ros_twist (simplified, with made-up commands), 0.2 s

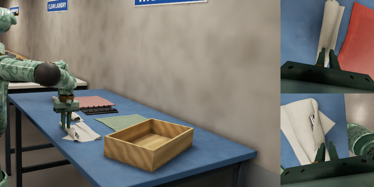R 374 -293 41, -1 0 -100, -100 0 1, 14. L 552 304 38, 1 0 -100, 100 -1 1, 14. Base. Camera -99 -1630 496, 54 82 -20, 84 -54 6

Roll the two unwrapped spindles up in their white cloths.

right_twist: {linear: {x: -0.001, y: 0.002, z: -0.001}, angular: {x: 0.00, y: 0.00, z: 0.00}}
right_gripper: {position: 0.014}
left_twist: {linear: {x: 0.000, y: 0.000, z: 0.000}, angular: {x: 0.00, y: 0.00, z: 0.00}}
left_gripper: {position: 0.014}
cmd_vel: {linear: {x: 0.000, y: 0.000}, angular: {z: 0.00}}
